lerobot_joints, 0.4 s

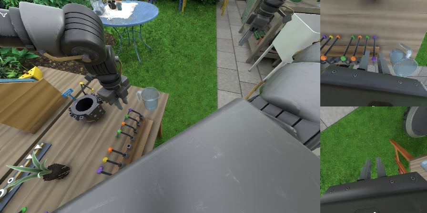R joints -15 130 -18 77 -53 49 -118, 395 -705 262, 12 7 -99, -54 84 0, 16. L joints 116 -5 -105 104 -68 24 50, 418 -28 163, -3 3 -100, 51 -86 -4, 24. Torso joints 670. Base. Camera 110 -36 552, 46 -28 -84, -51 -86 0
{"right_j1.pos": -14.8, "right_j2.pos": 129.7, "right_j3.pos": -18.0, "right_j4.pos": 76.8, "right_j5.pos": -53.1, "right_j6.pos": 49.4, "right_j7.pos": -118.1, "right_grip.pos": 15, "left_j1.pos": 116.3, "left_j2.pos": -4.9, "left_j3.pos": -104.6, "left_j4.pos": 103.5, "left_j5.pos": -68.4, "left_j6.pos": 23.6, "left_j7.pos": 49.5, "left_grip.pos": 22, "t1.pos": 670.4, "forward.pos": 0.0, "left.pos": 0.0, "turn_left.pos": 0.0}

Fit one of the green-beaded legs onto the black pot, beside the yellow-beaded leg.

{"right_j1.pos": -14.8, "right_j2.pos": 129.8, "right_j3.pos": -17.9, "right_j4.pos": 76.8, "right_j5.pos": -53.1, "right_j6.pos": 49.3, "right_j7.pos": -118.0, "right_grip.pos": 15, "left_j1.pos": 114.6, "left_j2.pos": -6.7, "left_j3.pos": -96.6, "left_j4.pos": 114.7, "left_j5.pos": -68.9, "left_j6.pos": 18.9, "left_j7.pos": 76.4, "left_grip.pos": 22, "t1.pos": 670.4, "forward.pos": 0.1, "left.pos": 0.0, "turn_left.pos": 0.0}
